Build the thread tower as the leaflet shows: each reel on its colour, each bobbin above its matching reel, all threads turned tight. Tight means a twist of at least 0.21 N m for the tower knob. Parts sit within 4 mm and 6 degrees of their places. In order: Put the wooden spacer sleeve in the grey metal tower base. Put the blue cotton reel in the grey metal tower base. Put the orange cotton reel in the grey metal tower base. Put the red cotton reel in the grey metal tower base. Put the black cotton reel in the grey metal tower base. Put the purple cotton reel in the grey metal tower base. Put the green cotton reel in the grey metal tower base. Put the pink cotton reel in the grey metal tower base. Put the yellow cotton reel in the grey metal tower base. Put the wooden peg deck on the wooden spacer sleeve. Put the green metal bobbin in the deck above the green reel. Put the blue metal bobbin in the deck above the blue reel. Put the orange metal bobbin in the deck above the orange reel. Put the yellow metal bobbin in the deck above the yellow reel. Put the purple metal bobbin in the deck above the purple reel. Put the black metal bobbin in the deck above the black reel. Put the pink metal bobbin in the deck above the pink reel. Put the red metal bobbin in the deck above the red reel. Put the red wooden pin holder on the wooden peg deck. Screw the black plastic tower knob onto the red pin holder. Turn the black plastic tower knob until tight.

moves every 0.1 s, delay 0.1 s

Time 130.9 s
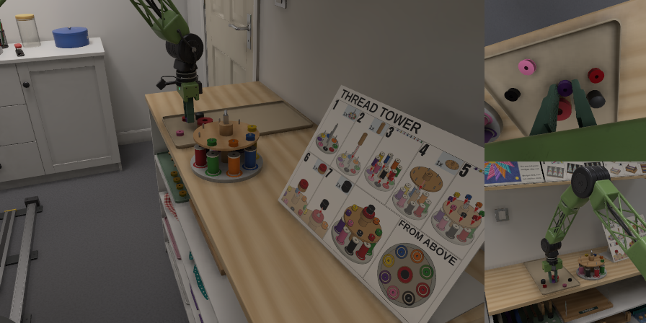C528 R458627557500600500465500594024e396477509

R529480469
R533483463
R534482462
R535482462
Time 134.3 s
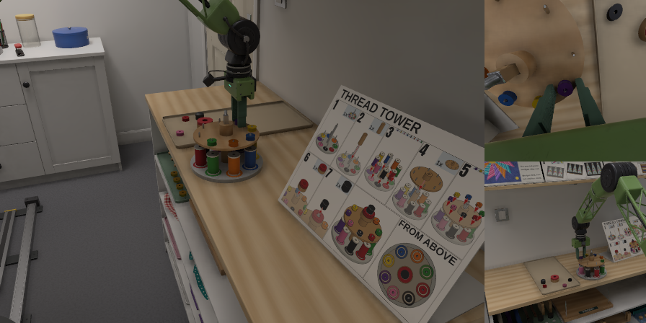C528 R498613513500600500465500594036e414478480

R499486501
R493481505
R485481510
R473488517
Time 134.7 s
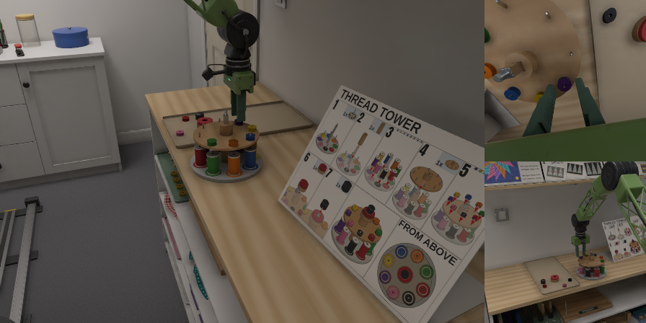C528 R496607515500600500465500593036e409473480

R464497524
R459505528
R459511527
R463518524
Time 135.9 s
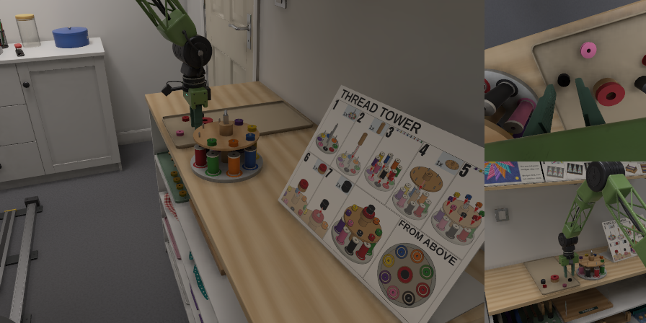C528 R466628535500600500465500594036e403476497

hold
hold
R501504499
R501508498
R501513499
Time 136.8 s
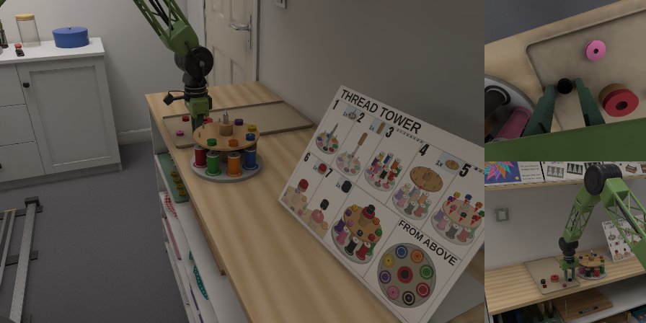C528 R466635534500600500465500594036e406479499

hold
hold
R500499500500500500464
hold
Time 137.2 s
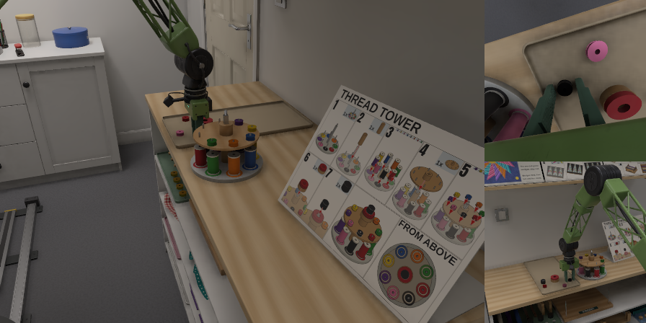C528 R466635534500600500465500594036e406480499

hold
hold
hold
hold
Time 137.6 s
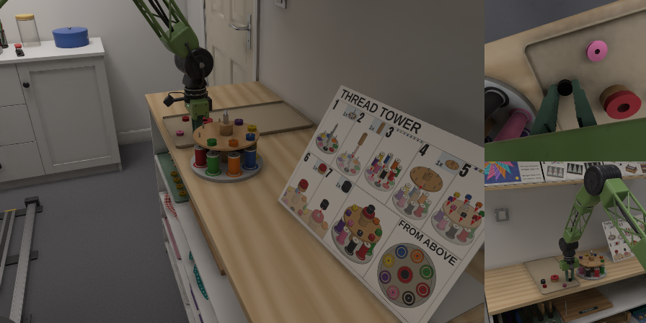C528 R466635534500600500465500594024e406480499

R500499500
R500494500
R500486498
R501475494
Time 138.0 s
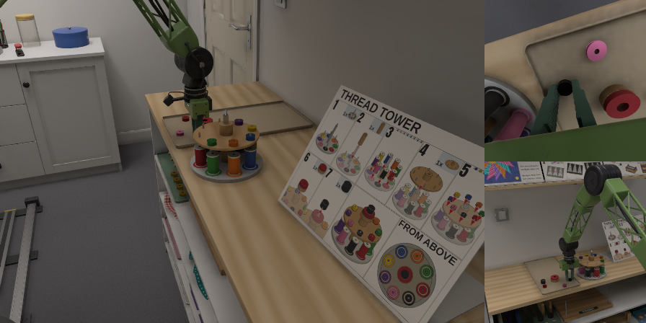C528 R466634534500600500465500594024e405478498

R503466488
R506461480
R508463472
R510466465
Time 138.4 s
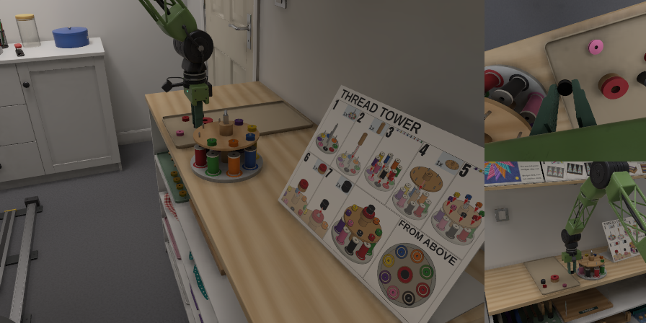C528 R468619527500600500465500593024e399468489

R511470462
R510475462
R509481465
R507491475
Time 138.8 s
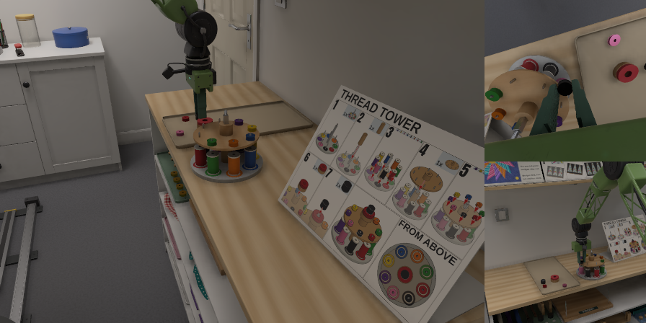C528 R472606511500600500465500593024e397462477

R505500485
R502504494
R500504498
hold
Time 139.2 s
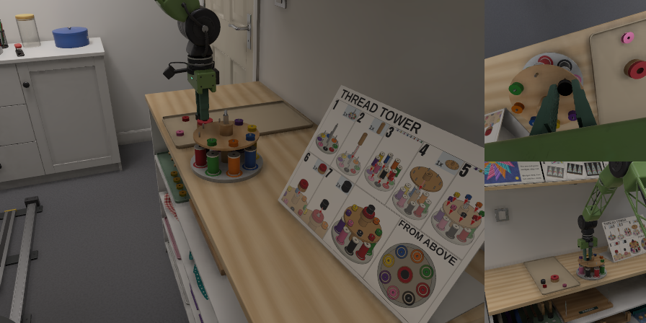C528 R474606505500600500464500593024e398462475

R500502500
hold
hold
hold
R500504501
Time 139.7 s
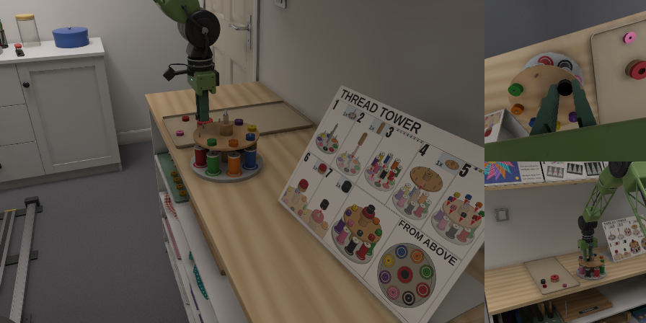C528 R474607505500600500465500594024e398462475

R500509501
R501511500
R500510499
R500509500
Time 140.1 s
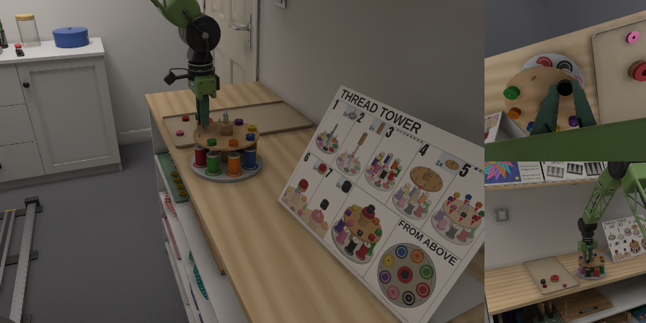C528 R474611505500600500465500594024e400464476

R500509500
hold
R500501500
hold
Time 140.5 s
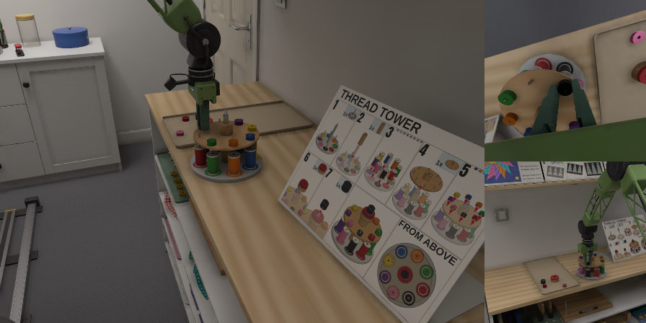C528 R474613505500600500465500594024e401465476

hold
R500500500500500500512
hold
hold
hold
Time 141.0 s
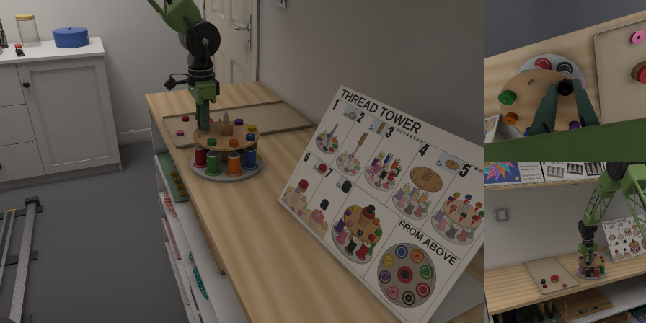C528 R474613506500600500465500594036e401465476

R500499500
R500494500
R500487501
R496483506
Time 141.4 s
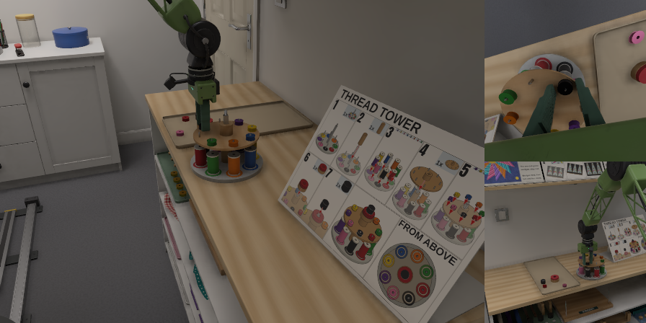C528 R474611506500600500465500594036e400464476

R492484513
R486495522
R481508530
R478518536
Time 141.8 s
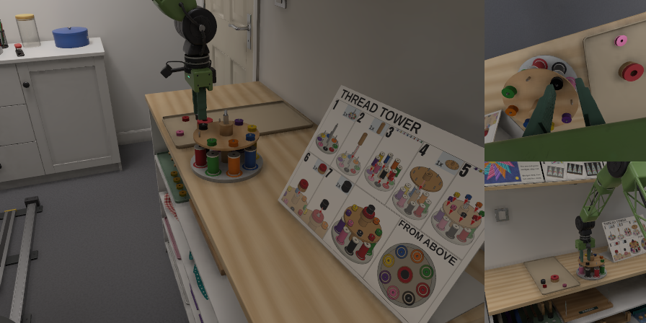C528 R469607513500600500465500594036e395462480

R477522538
R476525538
R477526538
R478524536
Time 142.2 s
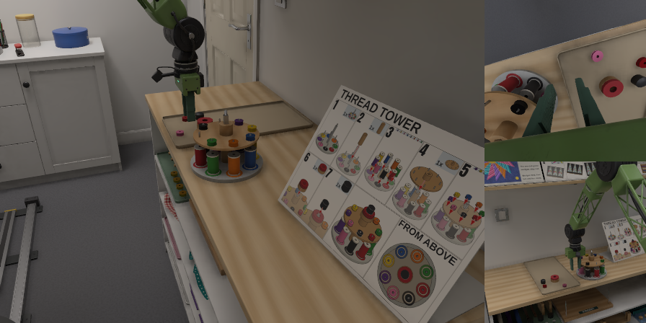C528 R459617529500600500465500594036e395467493

R479522533
R484520525
R491515515
R496510506
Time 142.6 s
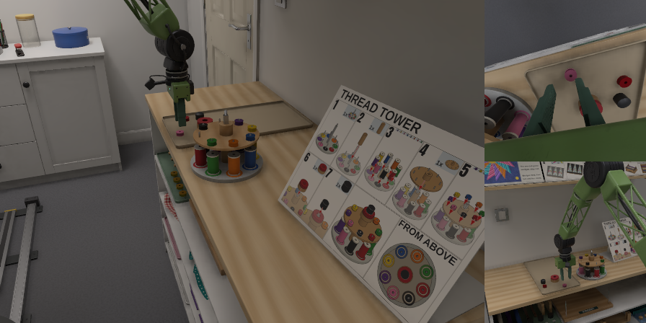C528 R452626542500600500465500593036e394471503

R499506502
hold
R500500500
hold
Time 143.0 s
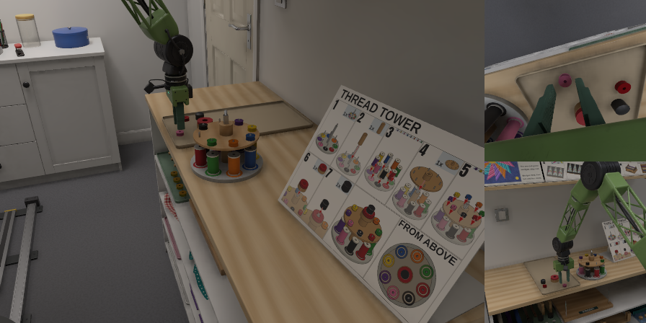C528 R451629543500600500465500594036e395472503

hold
R500504500
R499509500
R500513500
R500514500
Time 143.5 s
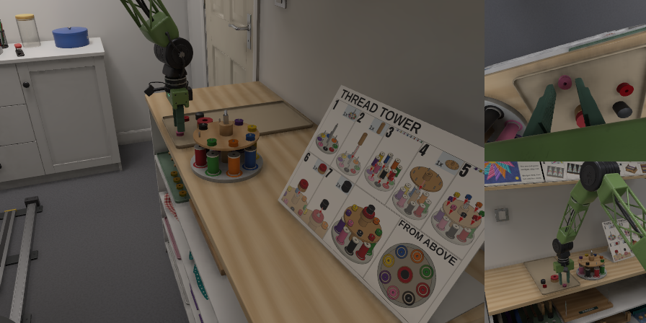C528 R451632543500600500465500594036e397474504

R500512500
R500508500
hold
hold
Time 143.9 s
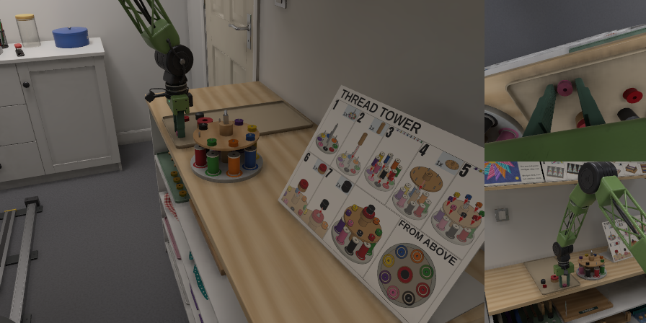C528 R451636543500600500465500594036e398476506

R500500500500500500464
hold
hold
hold
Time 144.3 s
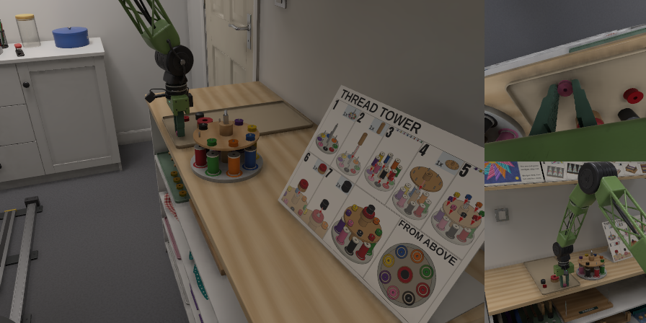C528 R451636543500600500465500594024e398476506

hold
hold
R500498500
R502493499
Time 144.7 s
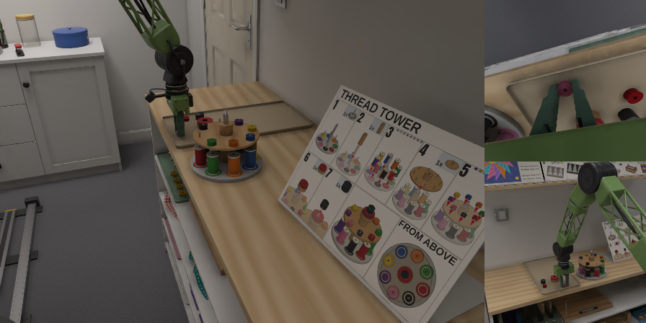C528 R451635543500600500465500594024e398476506

R506486495
R515478487
R525472479
R531468473
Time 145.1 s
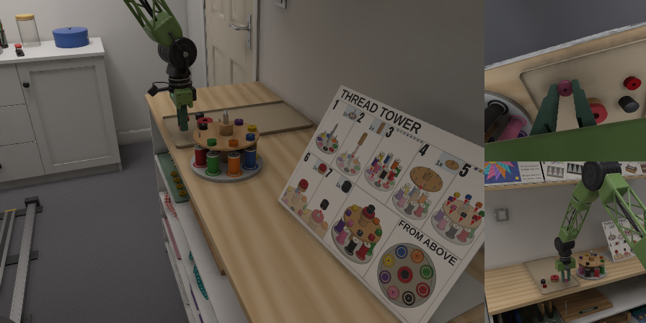C528 R457626537500600500464500593024e398472499

R534468471
R536469470
R536470469
R535471470
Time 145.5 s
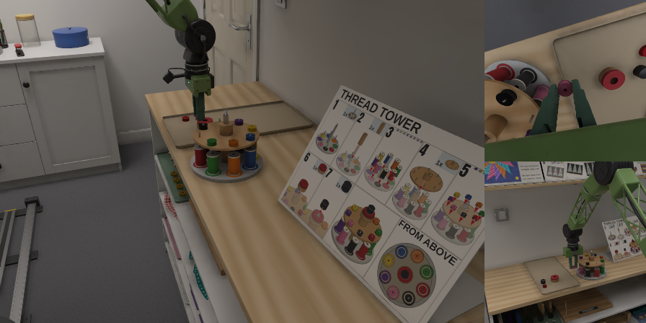C528 R473612524500600500464500593024e400468487

R533476472
R526486479
R517495486
R508502493
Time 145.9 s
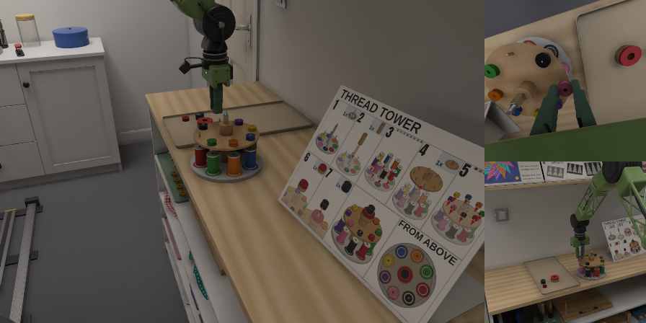C528 R484605515500600500465500594024e403468480

R502504498
R500503500
hold
hold
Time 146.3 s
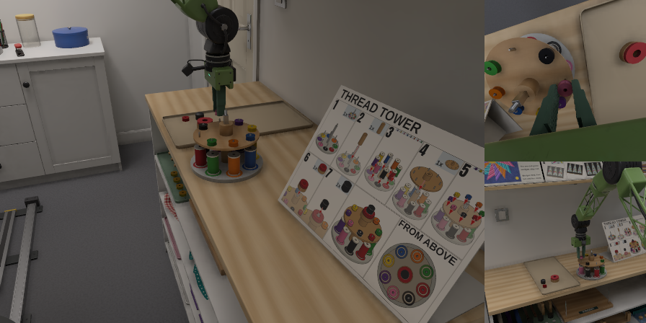C528 R484607514500600500465500594024e404468480

hold
R500505500
R500509500
R500511500
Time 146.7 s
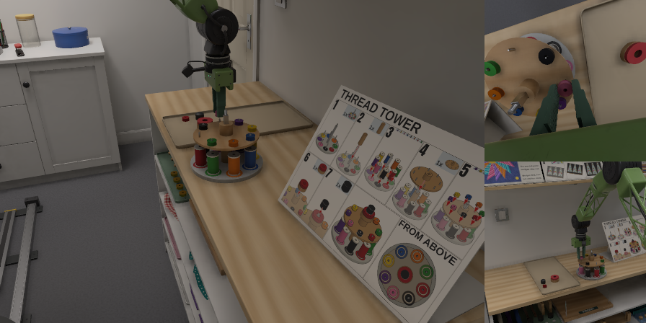C528 R485609514500600500465500594024e405469480

R499509500
R499509500
R500509500
R500506500
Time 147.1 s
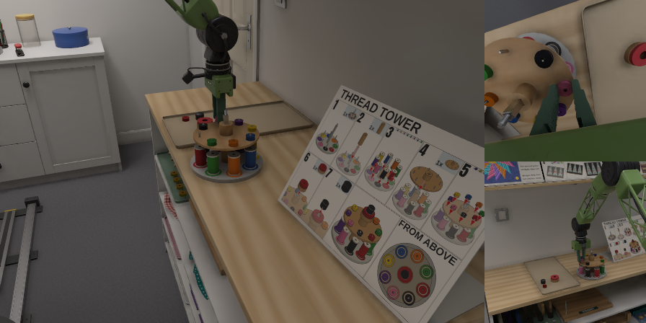C528 R484613514500600500465500594024e406471481

hold
hold
hold
R500500500500500500512
hold
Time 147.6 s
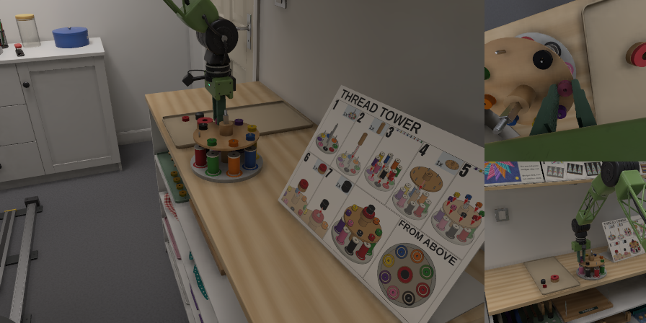C528 R484613514500600500465500594024e406471481

hold
hold
R500499500
R500492501
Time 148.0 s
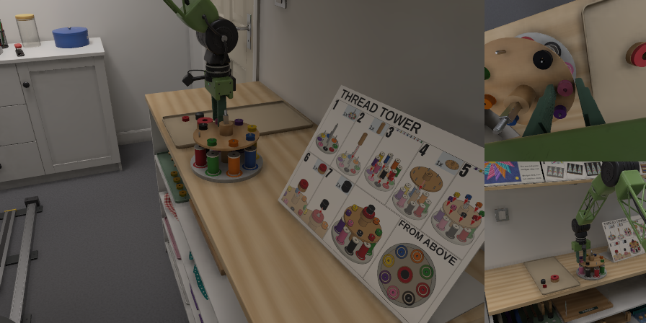C528 R484613514500600500465500594036e406471481

R499485502
R495484509
R490489518
R483499530
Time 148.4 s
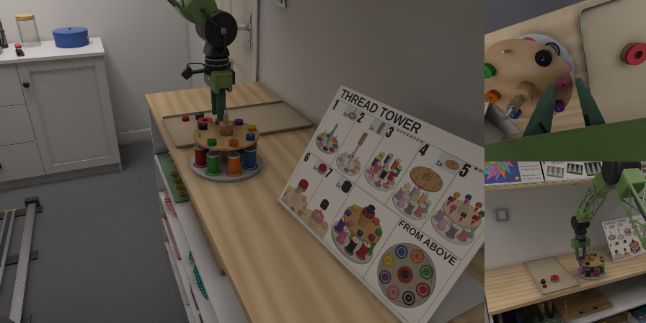C528 R483608517500600500465500593036e403468482

R477509539
R474515546
R474516547
R474515547
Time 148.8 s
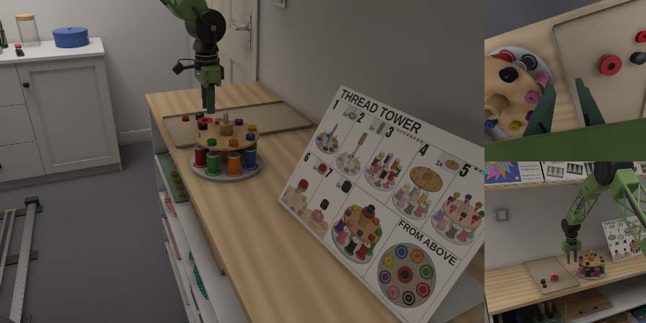C528 R473612534500600500465500594036e399470494

R473516547
R473516547
R474515546
R474515545
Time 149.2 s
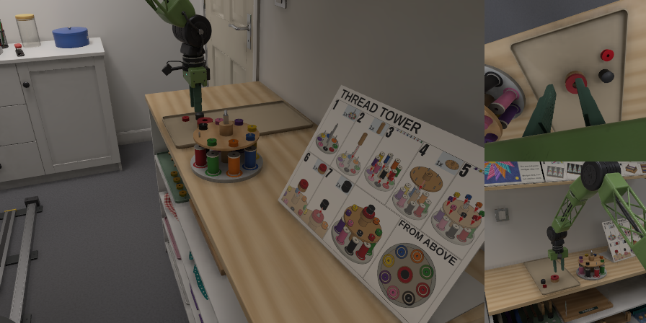C528 R461619555500600500465500594036e394475508

R475516542
R482518532
R489517519
R496513508
